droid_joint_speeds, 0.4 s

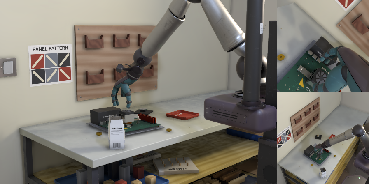R joints -55 37 -27 105 -10 8 38, 525 270 120, 0 -1 -100, 99 15 0, 62, tips 15 8 125, 24 85 126, 7 85 125, -10 40 66, -21 39 60. Torso joints 726. Base. Camera -819 1132 445, 81 -57 -17, -58 -82 0

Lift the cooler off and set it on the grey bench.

[-0.03, 0.05, -0.07, 0.04, 0.04, -0.06, 0.09, 0.35, 0.000, 0.000, 0.000, 0.000, 0.000, 0.000, 0.000, 0.000, 0.000, 0.000, 0.000, 0.000, 0.000, 0.000, 0.000, 0.000, 0.000, 0.000, 0.000]
